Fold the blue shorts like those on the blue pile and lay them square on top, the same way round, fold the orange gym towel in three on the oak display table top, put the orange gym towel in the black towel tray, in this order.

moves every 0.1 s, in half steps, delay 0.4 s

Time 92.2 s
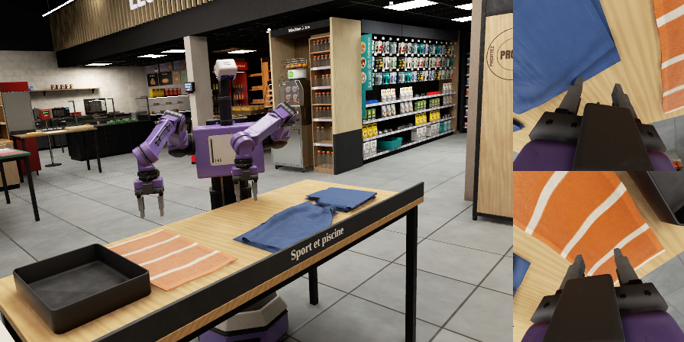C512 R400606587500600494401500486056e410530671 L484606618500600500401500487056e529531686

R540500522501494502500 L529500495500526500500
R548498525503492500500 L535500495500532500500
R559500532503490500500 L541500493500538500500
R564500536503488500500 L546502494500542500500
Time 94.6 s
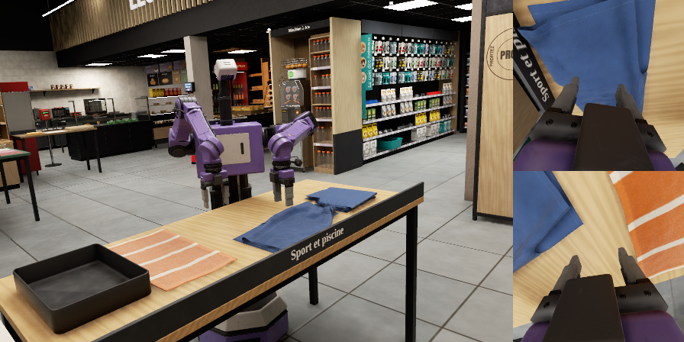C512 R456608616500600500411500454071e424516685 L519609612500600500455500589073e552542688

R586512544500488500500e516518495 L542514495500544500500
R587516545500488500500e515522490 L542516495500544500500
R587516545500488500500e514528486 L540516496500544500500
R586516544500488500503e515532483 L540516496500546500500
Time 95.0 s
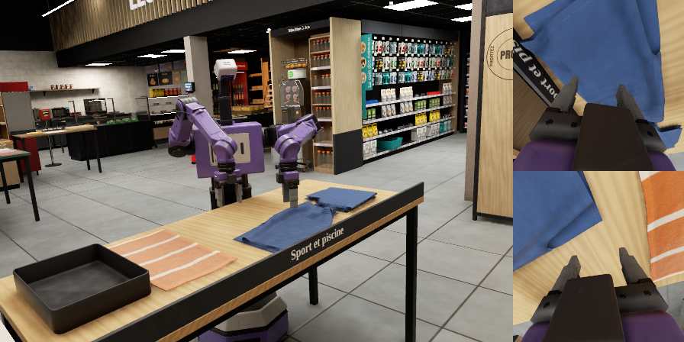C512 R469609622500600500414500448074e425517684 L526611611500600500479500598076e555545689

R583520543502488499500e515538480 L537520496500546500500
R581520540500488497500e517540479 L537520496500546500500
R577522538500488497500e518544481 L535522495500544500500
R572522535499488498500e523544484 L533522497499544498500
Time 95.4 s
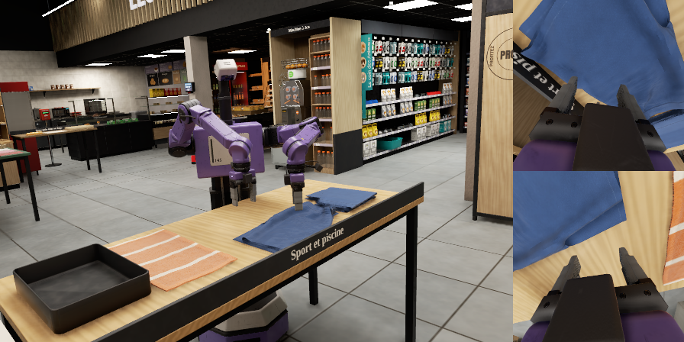C512 R482612629499600500418500443075e428520683 L532613610500600500504500600076e558548690

R565524533500488500500e524544488 L527522496500544500500
R558524531500488500500e525544490 L526524497500544500500
R550526527500488500500e520544489 L522526498500544500500
R542526520500488500500e516546487 L519528498500544500500
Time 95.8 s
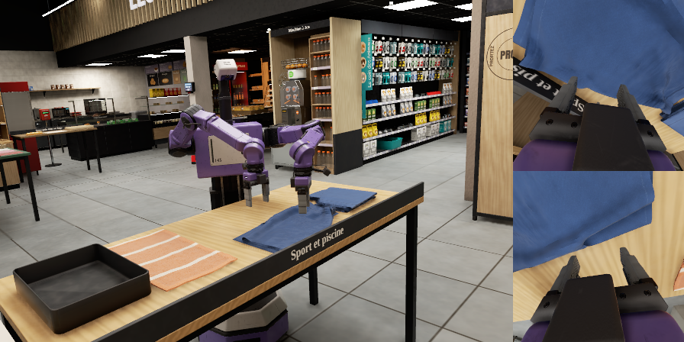C512 R495615636500600500422500437077e431527680 L538616610500600500529500596076e560552690

R532528515e510544487 L513528497500538500500
R526532513499494498500e508540488 L510530497500530500500
R522534511e507538489 L507532499500522500500
R517534509e505536491 L507534499497518500500
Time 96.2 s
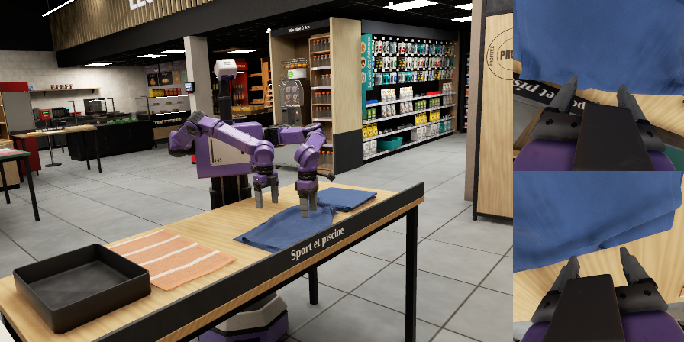C512 R504619641500600500426500432077e435534678 L542620609500600500551500586076e561555690

R513532507500498500500e507534492 L506532501498514501500
R509528505e505530493 L503528500500512500500
R505522503 L502520499500508500500
R501516502 L499514498500506500500
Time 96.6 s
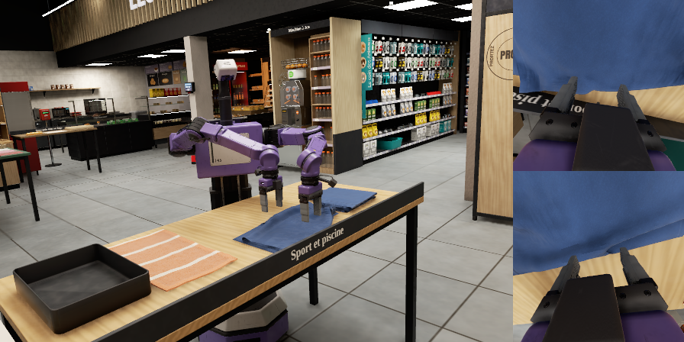C512 R509624643500600500429500430077e437540676 L544625609500600501565500576076e561558690

R500508500 L499508498
hold
hold
hold
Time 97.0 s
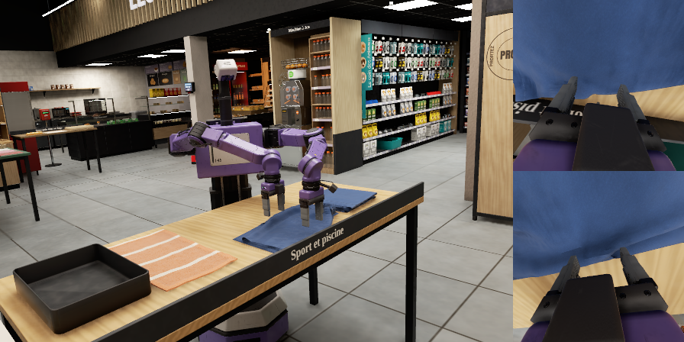C512 R510628643500600500429500429077e437546675 L545630609500600500570500572076e561561690

R500504500 L500504500
R500510500 L498508501
R500518500 L500514503
R502524499 L500520503
R500528497 L500524503
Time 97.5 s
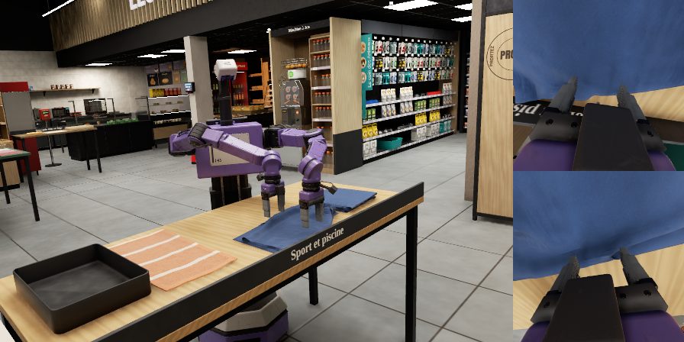C512 R510629643500600500429500429077e438546675 L545630609500600500570500571076e561561690

R500530497 L498526501499502498500
R502530499 L497526503
R500530500e498526494 L497526503
R500524500499500498497e495524491 L498522501
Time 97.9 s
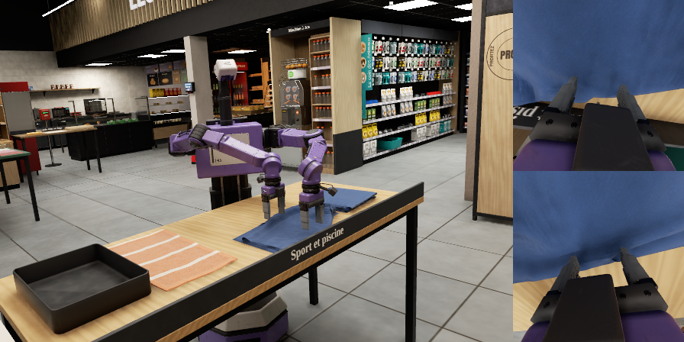C512 R510632643500600500429500429077e438548675 L545633609500600500570500571076e561562690

R500520500e495522491 L498518501
Re498514494 L500510500502500499500
hold
R500502500
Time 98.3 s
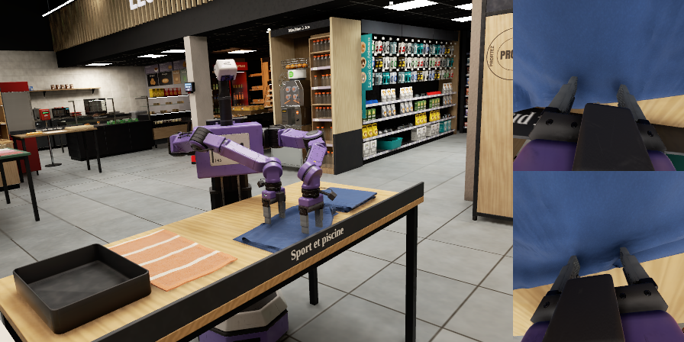C512 R510637643500600500429500429077e439551675 L544637609500600500571500570076e561564690

hold
R500500500502500499503 L498500501
hold
hold
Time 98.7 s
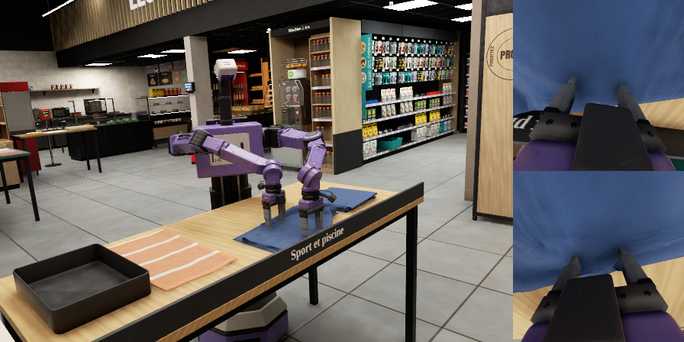C512 R511639643500600500429500429074e438554674 L544639609501600500571499570076e560564689

R500500500500500500497
hold
hold
L500500500
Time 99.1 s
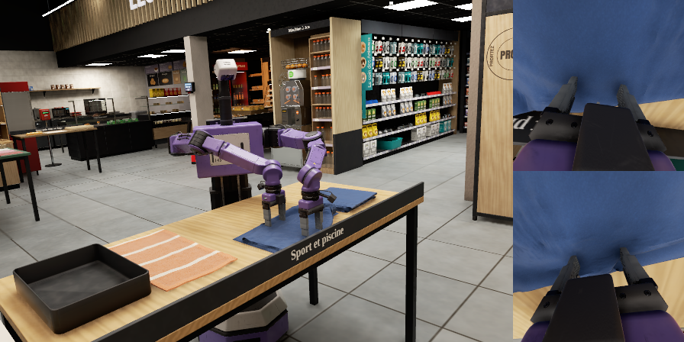C512 R511639643501600500429501429077e438554674 L544639609501600500571499570076e560565689

R498502501 L500502500
R498504501 L500506500
R500508500500500500503 L500508500
R500508500 L500510500
R500508500 L500510500
R500508500 L500510500
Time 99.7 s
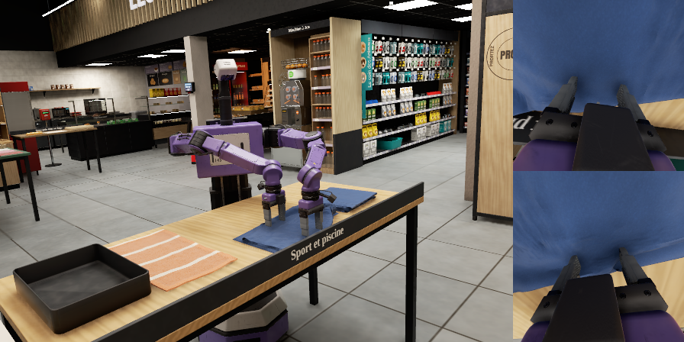C512 R511639643501600500429500429074e438554674 L544639609501600500571499570076e560565689

R500508500500500500503 L500510500
R500508500500500500497
hold
hold
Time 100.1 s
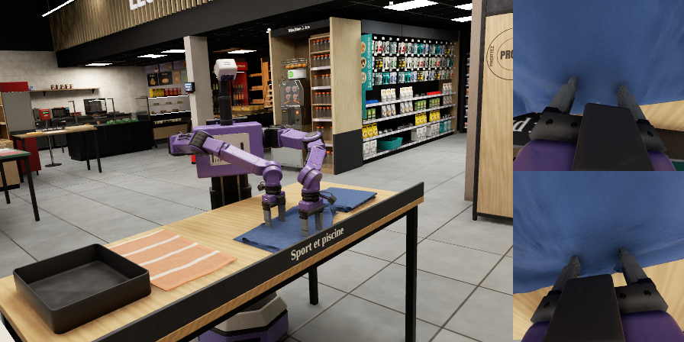C512 R511640643501600500429500429074e438555674 L544640609501600500571499570076e560565689

hold
hold
hold
R500506500501500502495 L500508500500500500493
hold
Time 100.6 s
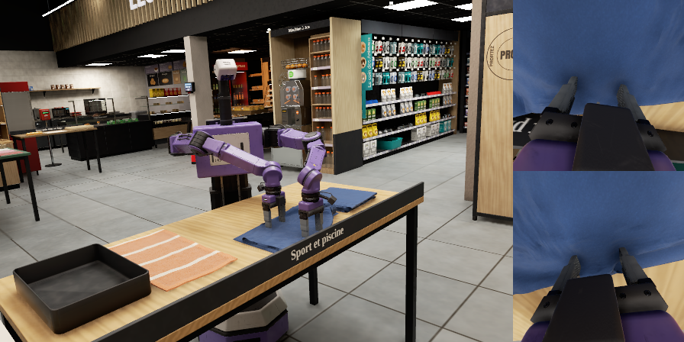C512 R511640643501600500429500429074e438555674 L544640609501600500571500570076e560565689

hold
hold
R500506500500500500494 L500506500502500499495
hold
R499508498 L500508500
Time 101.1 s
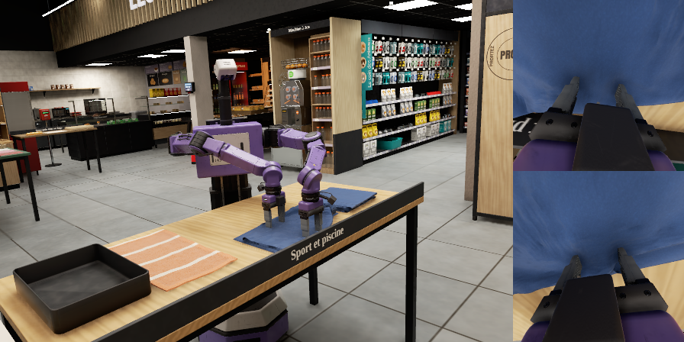C512 R511640643500600500429500429070e439555674 L544640609501600499571500570069e560565689

L500508500501500502500
R499506498501500502495 L500508500501500502494
hold
hold
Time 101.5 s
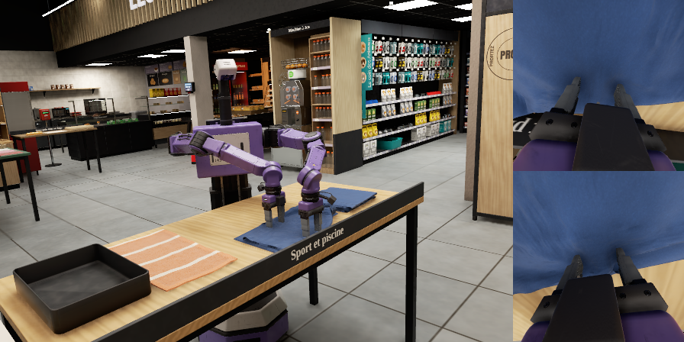C512 R511640643501600500429500429064e439555674 L544640609501600500571500570064e560565689

R500508500
R500508500500500500494 L503508500500500500494
hold
R500506500
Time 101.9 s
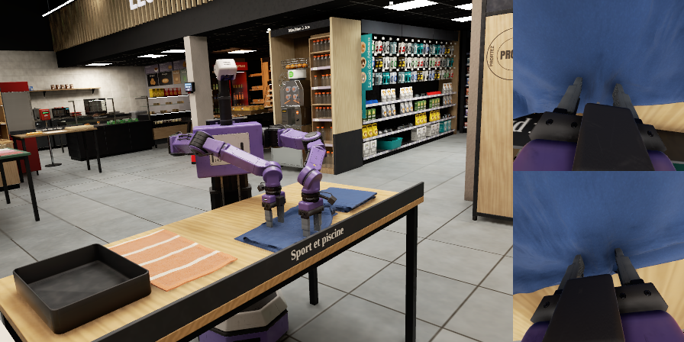C512 R511640643500600500429500429059e439555674 L544640609500600500571500570059e560565689

hold
R500508500501498502494 L500510500502500499495
hold
L500508500
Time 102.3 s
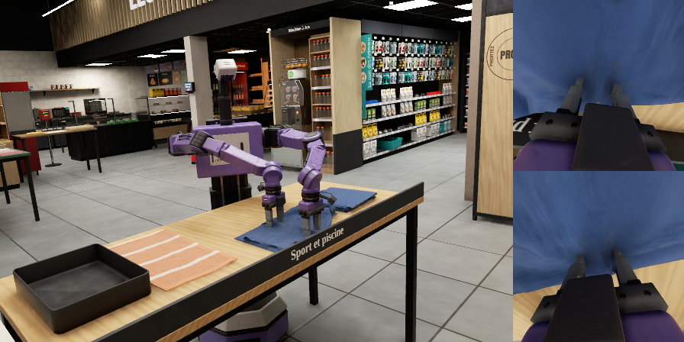C512 R511640643501600500429500429054e439555674 L544640609500600499571500570053e560565689

R499506498500500500500
R499506498500500500494 L500508500500500500493
R499508498
hold
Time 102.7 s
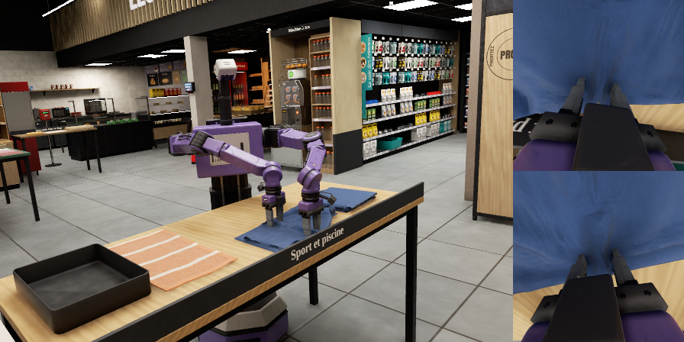C512 R511640643500600500429500429048e439555674 L544640609501600499571500570049e560565689

hold
R500508500501500502494 L502510499503500500495
hold
L502508499
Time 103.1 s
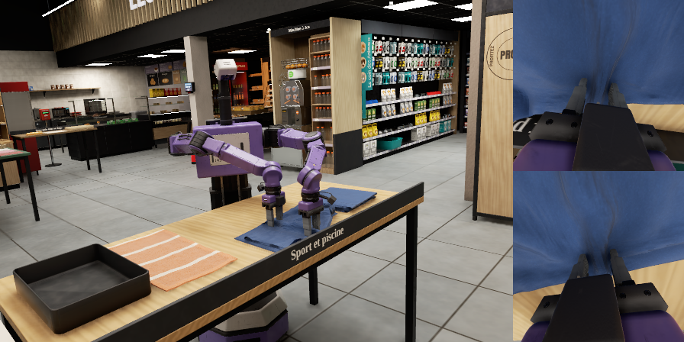C512 R511640643501600500429500429043e438555674 L544640609501600499571500570042e560565689

hold
R502508499500500500494 L503510500500500500494
hold
hold
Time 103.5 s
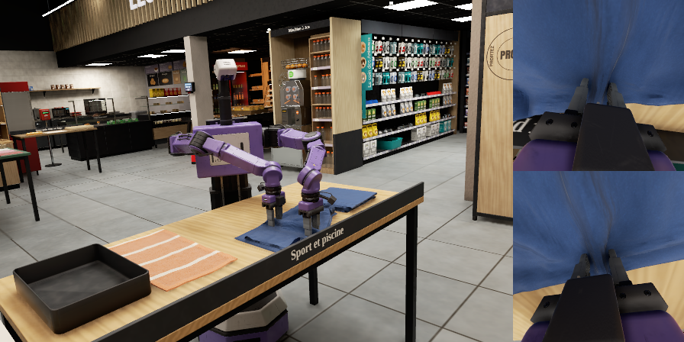C512 R511640643501600500429500429037e439555674 L544640609500600500571500571037e560565689

R499508498 L502508499
R499508498501500502494 L502508499502500499494
hold
L500510500
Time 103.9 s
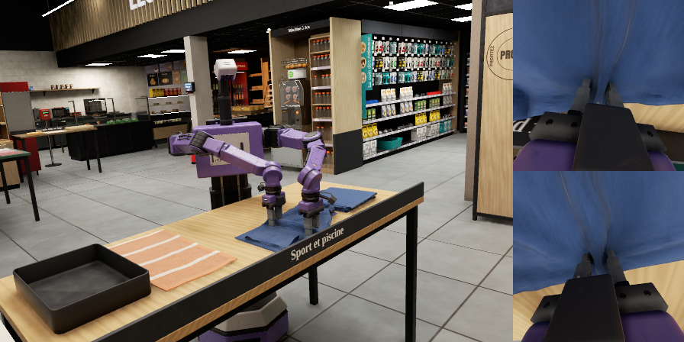C512 R511640643501600500429500429032e439555674 L544640609500600499571500570032e560565689

hold
R500506500500498500494 L502510499500500500494
R500508500
hold
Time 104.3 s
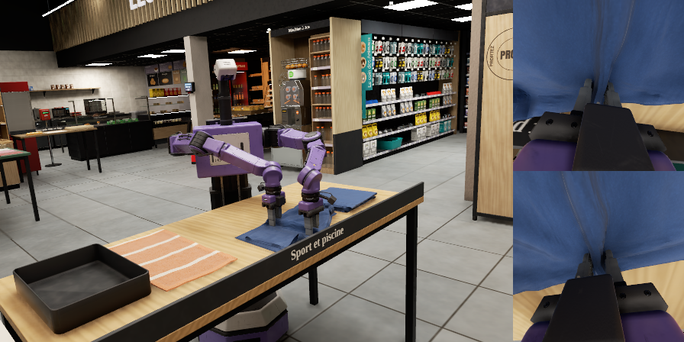C512 R511640643501600500429500430026e439555674 L544640609501600500571500570026e560565689

L503508500
R500508500501500502494 L503508500502500499494
L502510499
hold
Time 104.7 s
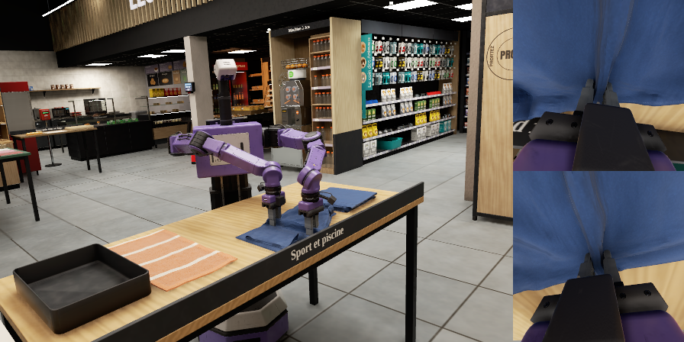C512 R511640643501600500429501429021e439555674 L544640609501600499571500570021e560565689

hold
R499508498500500500493 L502508499501500502494
hold
L500510500
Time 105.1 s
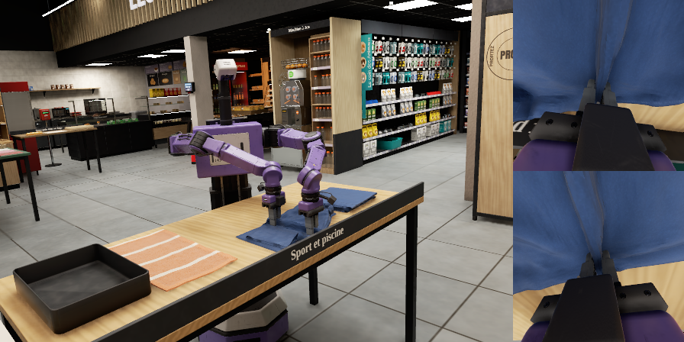C512 R511640643501600500429500429016e439555674 L544640609501600500571500570016e560565689

hold
R500508500501500502493 L500510500500500500494
hold
L502508499
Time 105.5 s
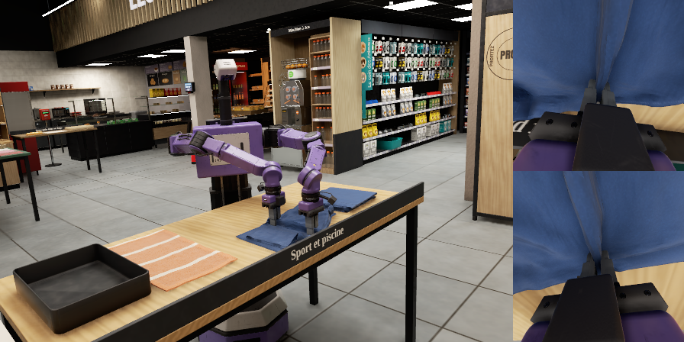C512 R511640643501600500429501429014e438555674 L544640609500600500571500570013e560565689

R499508498
L502510499502500499495
hold
hold
hold
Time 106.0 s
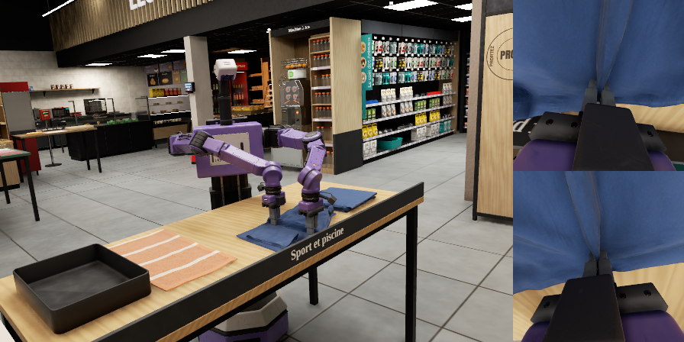C512 R511640643501600500429501429007e439555674 L544640609500600499571500571011e560565689

hold
hold
R499510498
L502508499
R499508498
L502510499
hold
hold
hold
hold
hold
hold
R499510498
hold
R499508498 L502508499
hold
L502510499
hold
hold
hold
hold
R499510498
hold
R499508498
hold
hold
hold
hold
L502508499
hold
R499510498 L502510499
hold
R499508498
hold
hold
hold
hold
hold
L502508499
R499510498
L502510499
R499508498
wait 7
L502508499
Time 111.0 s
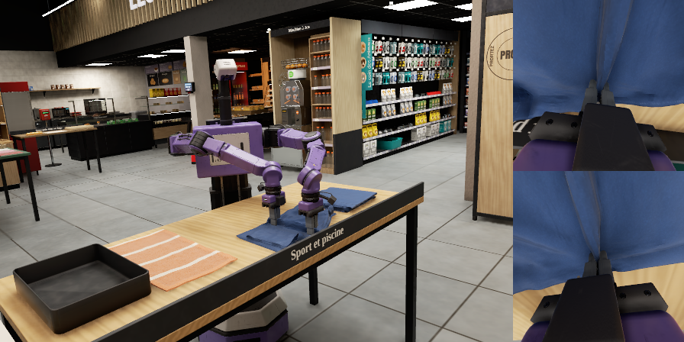C512 R511640643501600500429501429007e439555674 L544640609501600500571500571010e560565689

R499510498
L502510499
hold
R499508498
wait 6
R499504498 L502506499
R499500498 L502500499
R499490498 L502490499
R500478500 L502480499
R500468500 L500470500
R498462501 L500462500
R498460501 L500460500
R498462501 L500460500
R500462500500498503500 L500462500
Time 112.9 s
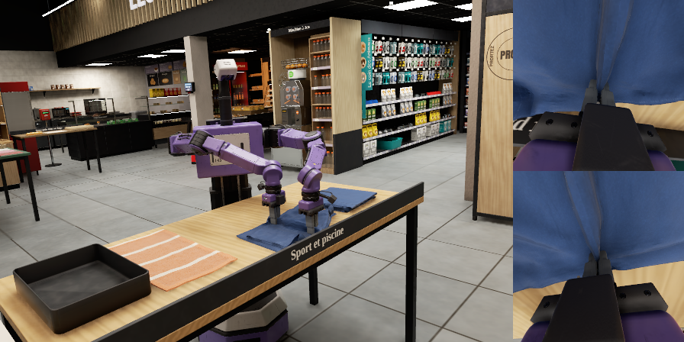C512 R511639643500600500429501429007e438554674 L544639609501600500571499571010e560564689

R500462500 L499460498
R500462500 L500462500
R500464500 L502464499
R500470500 L502470499
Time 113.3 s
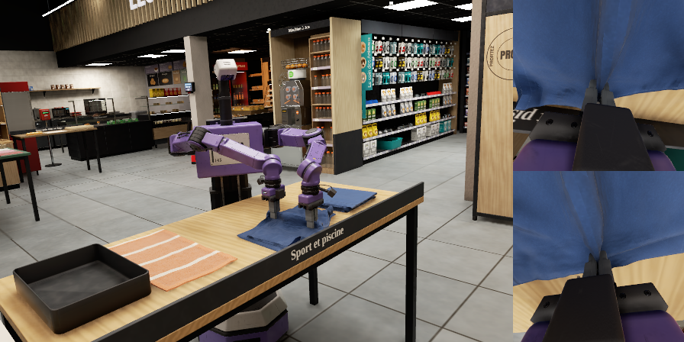C512 R511632643500600500429500429007e438550674 L544633609501600500571499571010e561561690

R500478500 L500478500501500502500
R500486500
hold
hold
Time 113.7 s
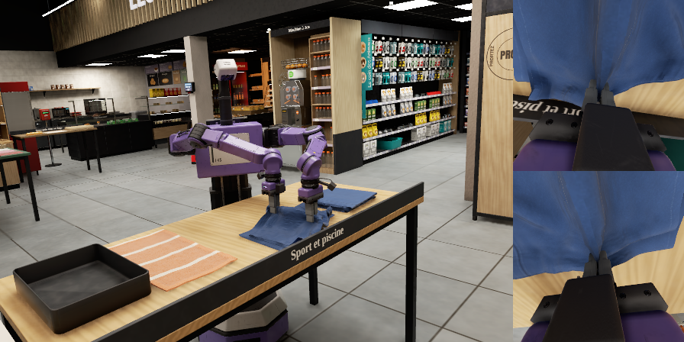C512 R511627643499600500430499429007e438547675 L544627609501600500571499571010e561558690

hold
R498494501500502500500 L500492500497500500500
R498488501500502497500 L500484500e508498507
R498476501 L500472500e507494505
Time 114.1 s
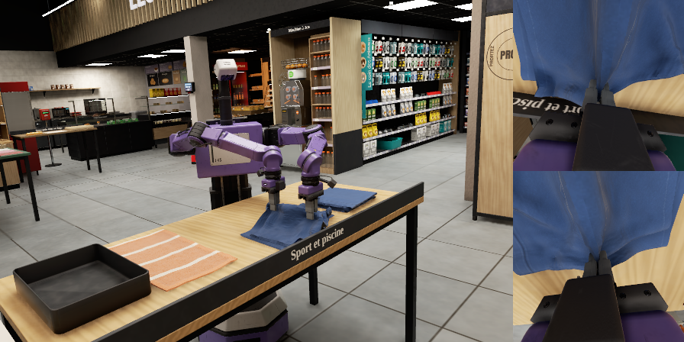C512 R511624643499600500430500429007e437545675 L544625609500600501571500571010e561557690

R498464501 L498460501
R497448503e492478499 L498448501
R498438504e491474502 L500438503
R498430504e491470505 L498432504
R497428505e491466508 L498430504
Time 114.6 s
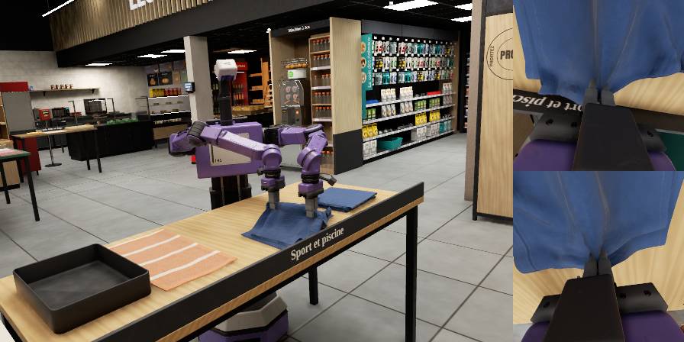C512 R511622643500600500429500429007e437544675 L544622609500600500571500571010e562557691

R497428505e493468508 L497428505
R495428507 L497428505
R495430507 L497428505
R495430507 L497430505
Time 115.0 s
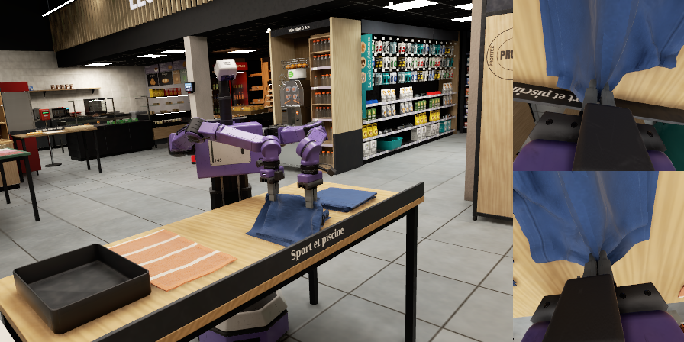C512 R511613643501600500429501429007e435540675 L544613609500600499571501571010e562553691

R495432507 L496432508
R495432507 L496432508
R493434508 L495434509500498500500
R492434509501498502500 L496434511e497476505
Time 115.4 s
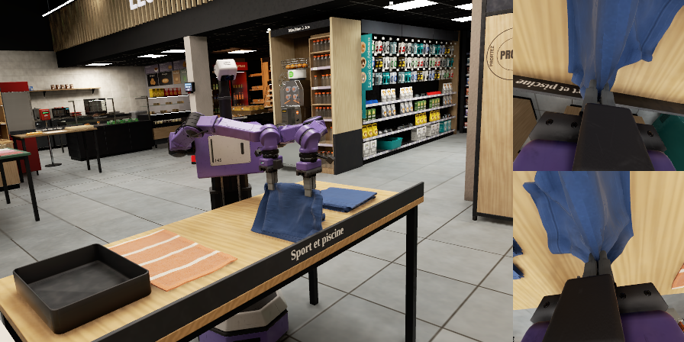C512 R510602644501600500429501429007e433535677 L544601610500600499571500571010e562548692

R490436510 L494434512500496500500e498478507
R489436512501496502500 L494436515500496500500
R489438512500496500500e486478508 L494436518500496500500
R487438513500494500500e485478507 L492438519500494500500
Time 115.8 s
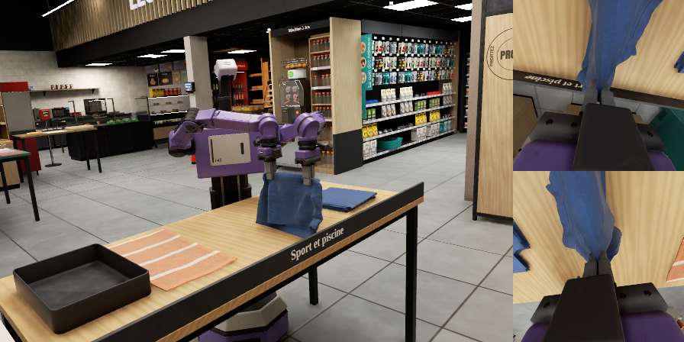C512 R509591645501600500429501429007e432530679 L543591611500600499570501571010e562543693

R484440513500494500500e483478508 L493438521500494500500
R483438514500492500500e485476510 L492440522500492500500
R483442514500492500500e485476510 L493442523500492500500
R484444515500492500500 L493444523500492500500
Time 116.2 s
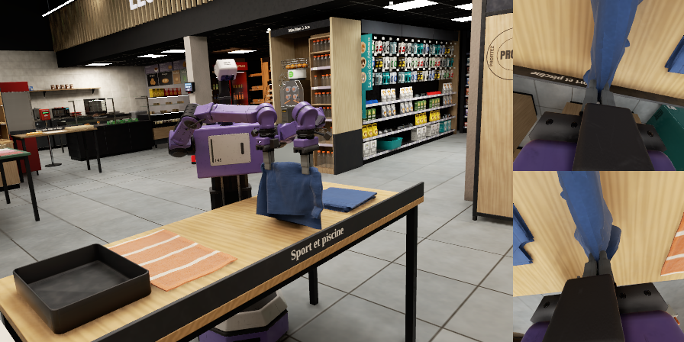C512 R508581646500600500431501428007e431526681 L542581614500600499569501573010e561539695

R486450514500492500500 L495450522500494500500
R487458513 L493458521500494500500
R489468509501494502500 L495470517
R492478506 L496478511500496500500
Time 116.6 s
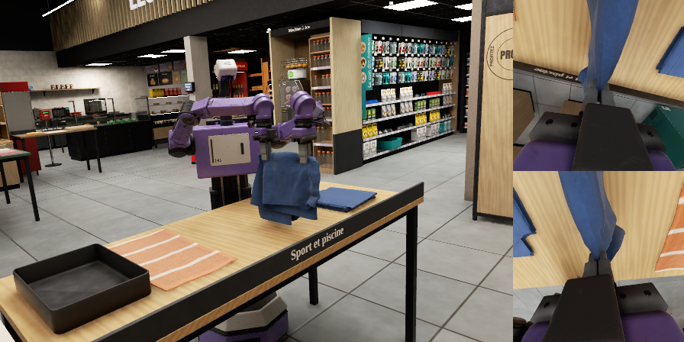C512 R505572648501600500434501425007e429522682 L541571617500600499566501575010e561534697

R495486504 L498486507
L500492503
hold
hold
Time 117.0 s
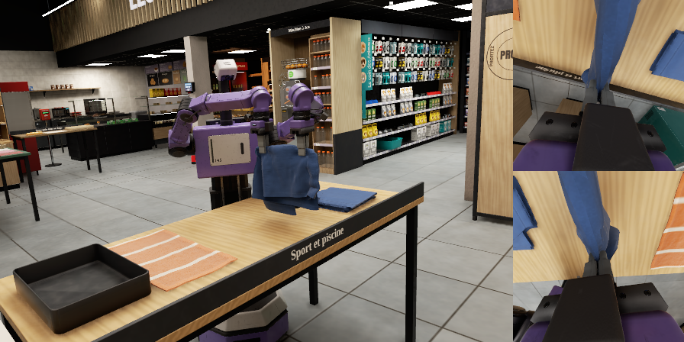C512 R503565650500600500436501423007e427519683 L540565620500600499563501577010e561530699

hold
hold
hold
R497500503
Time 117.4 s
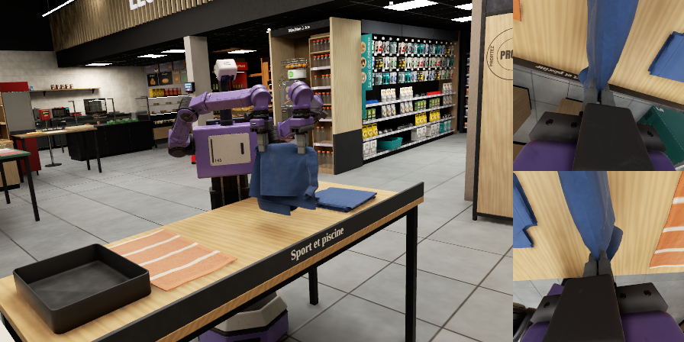C512 R503564650500600501437500422007e427519684 L540564621500600499563501578010e561530700

hold
hold
R498498501
hold
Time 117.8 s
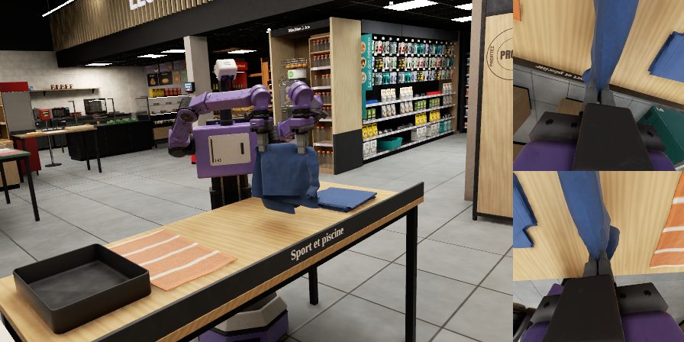C512 R503564650500600501437500423007e427519684 L540564621500600499563501578010e561530700

hold
hold
hold
hold
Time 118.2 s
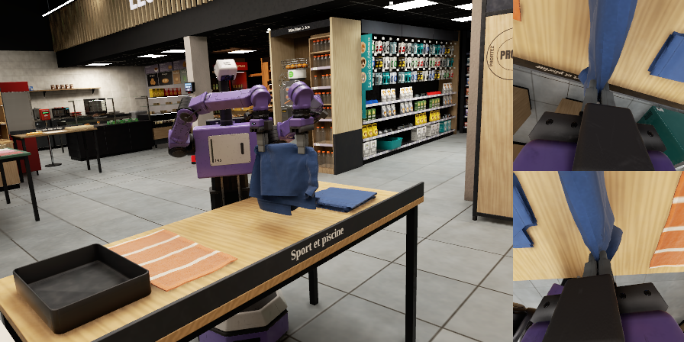C512 R503564651500600501437500423007e426518684 L540564621500600499563501578010e561530700

hold
hold
hold
hold
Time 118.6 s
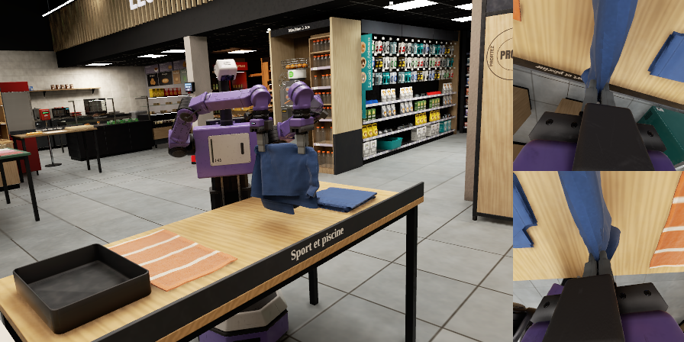C512 R503564651500600501437500423007e426518684 L540564621500600499563501578010e561530700

hold
hold
hold
hold
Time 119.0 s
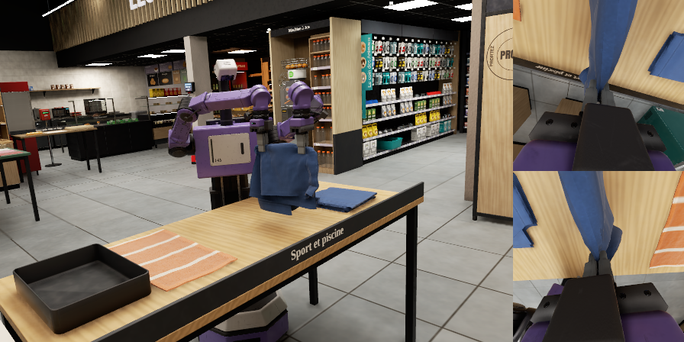C512 R503564651500600501437500423007e426518684 L540564621500600499563501578010e561530700

hold
hold
hold
hold
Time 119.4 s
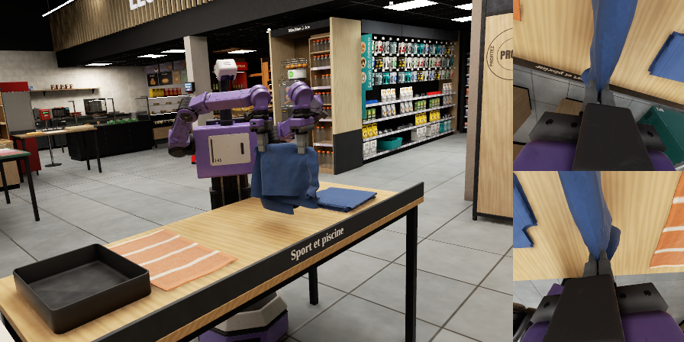C512 R503564651500600501437500423007e426518684 L540564621500600499563501578010e561530700

hold
hold
hold
hold
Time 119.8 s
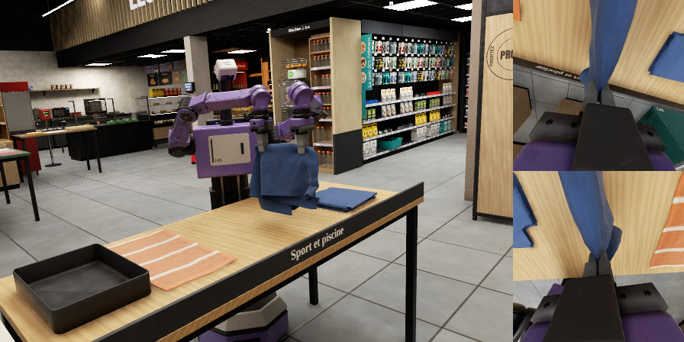C512 R503564651500600501437500423007e426518684 L540564621500600499563501578010e561530700

hold
hold
hold
hold
